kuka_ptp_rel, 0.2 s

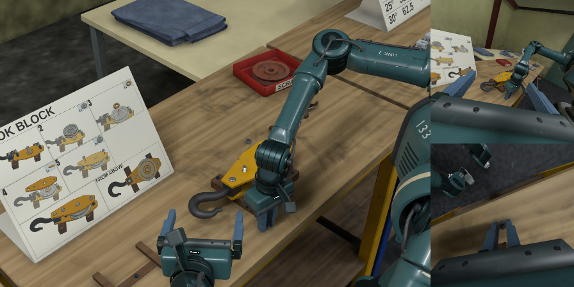R joints 93 0 -113 88 -86 67 -65, 400 66 13, 1 0 -100, 48 88 1, 17. L joints 14 47 18 95 -53 86 -54, 438 320 261, 28 -96 -7, -95 -29 7, 110. Torso joints 413. Base. Camera 140 946 996, 31 -71 -63, -91 -40 0

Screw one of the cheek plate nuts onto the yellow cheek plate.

R: GRIP(0.0)
